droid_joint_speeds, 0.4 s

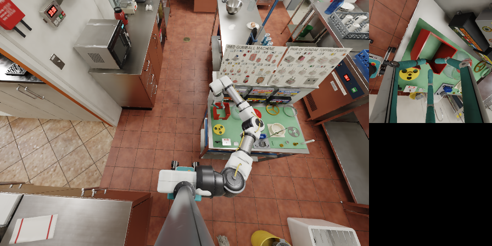R joints 73 35 -68 71 -127 106 -64, 634 -294 1059, 1 -36 -93, 3 -93 36, 30, tips 0 -21 199, 18 10 200, -18 10 200. Torso joints 524. Base. Camera 37 -5 2025, 40 3 -92, 6 -100 0

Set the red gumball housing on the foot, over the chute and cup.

[-0.03, -0.13, -0.05, -0.17, -0.05, -0.09, 0.00, 0.83, 0.000, 0.000, 0.000, 0.000, 0.000, 0.000, 0.000, 0.000, 0.000, 0.000, 0.000, 0.000, 0.000]
